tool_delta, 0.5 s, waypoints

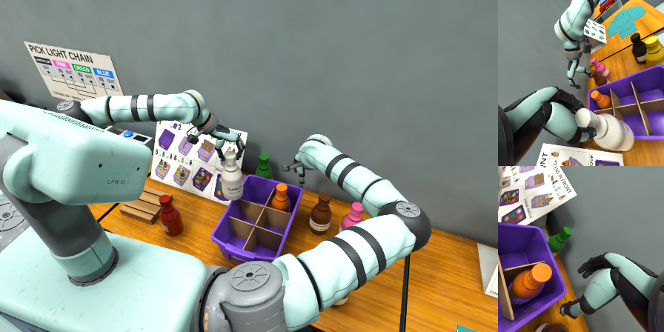R 145 634 687, 1 100 0, -4 0 100, 59, tips 12 3 105, 18 75 106, 4 75 105. L -74 534 673, 0 100 0, -98 0 -19, 29, tips 13 -19 104, 17 -60 105, 3 -60 105. Base. Camera 854, -2 65 76, 100 3 0

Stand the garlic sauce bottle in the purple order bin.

R435497462501501513499t500500499i500500500m500500500 L471409500501499506485t501472490i499520494m500509497 B500500500
